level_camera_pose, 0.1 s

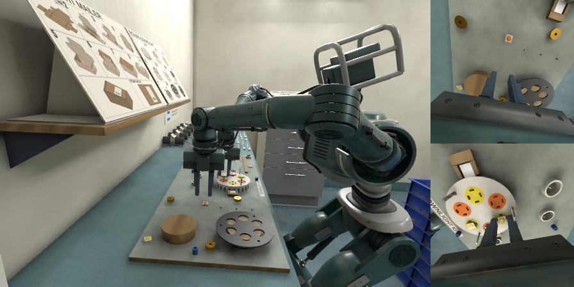R 46 335 842, 1 98 19, -100 -1 6, 23. L -23 293 590, 0 100 0, 100 0 -5, 26. Base. Camera 392, 1 25 97, 100 -3 0
R512584461501598519400499506023 L494573397500600500600500495026 B500500500

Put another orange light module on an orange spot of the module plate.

R512579461501598519400499506023
